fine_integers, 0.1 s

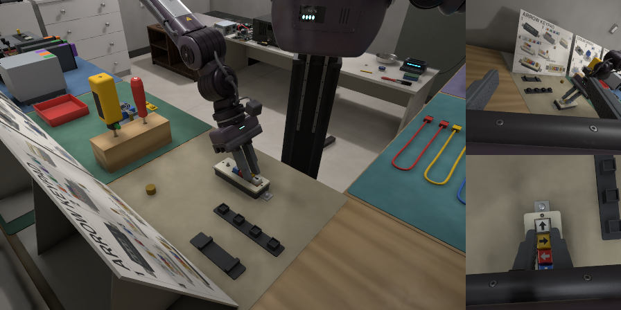R 474 -109 44, 24 42 -87, 88 -48 1, 17. L 527 300 272, 44 -90 -7, -82 -43 39, 110. Camera 1012 -11 501, -77 -20 -60, -25 97 0
47431,-10864,4410,-24213,-14445,-6334,1677,52742,30049,27234,16785,-6298,12164,11000

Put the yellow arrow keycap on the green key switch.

47438,-10849,4342,-24207,-14403,-6229,3177,52793,30051,27229,16794,-6309,12168,11000
